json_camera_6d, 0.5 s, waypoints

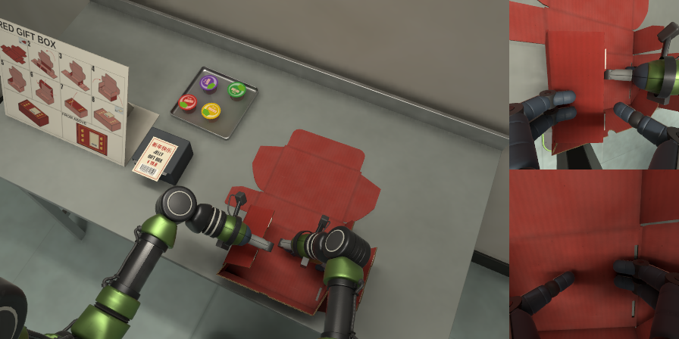R 132 225 1165, 4 39 92, 92 34 -19, 49, tips 0 -34 130, 12 32 131, -12 33 131. L 1 170 1080, 47 36 81, 80 22 -56, 47, tips 0 34 129, 12 -31 130, -12 -30 130. Base. Camera 1147, -2 -45 -89
{"right": {"position": [0.132, 0.225, 1.165], "rotation": [0.391, -0.854, 0.344, 0.919, 0.345, -0.189], "gripper": 0.049, "thumb": [0.000, -0.034, 0.130], "index": [0.012, 0.032, 0.131], "middle": [-0.012, 0.033, 0.131]}, "left": {"position": [0.001, 0.170, 1.080], "rotation": [0.380, -0.906, 0.187, 0.799, 0.220, -0.560], "gripper": 0.047, "thumb": [0.000, 0.034, 0.129], "index": [0.012, -0.031, 0.130], "middle": [-0.012, -0.030, 0.130]}, "base": [0.000, 0.000, 0.000]}

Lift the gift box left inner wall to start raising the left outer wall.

{"right": {"position": [0.132, 0.231, 1.175], "rotation": [0.390, -0.854, 0.344, 0.920, 0.340, -0.197], "gripper": 0.062, "thumb": [0.000, -0.042, 0.132], "index": [0.012, 0.032, 0.131], "middle": [-0.012, 0.042, 0.135]}, "left": {"position": [0.005, 0.167, 1.075], "rotation": [0.379, -0.908, 0.177, 0.806, 0.230, -0.546], "gripper": 0.047, "thumb": [0.000, 0.034, 0.130], "index": [0.012, -0.031, 0.130], "middle": [-0.012, -0.030, 0.130]}, "base": [0.000, 0.000, 0.000]}
